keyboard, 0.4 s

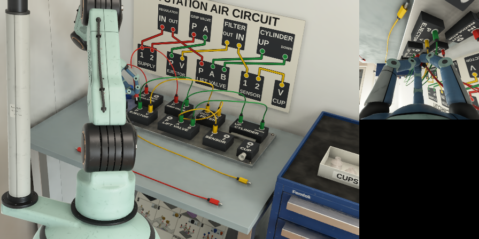R -113 802 1602, 63 78 1, 46 -38 80, 1, tips 0 -4 141, 11 2 144, -11 2 144. Base. Camera 934, 3 49 87, 100 -6 0

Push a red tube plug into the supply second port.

> a48 f12 w64 i25 e11 j2 z12
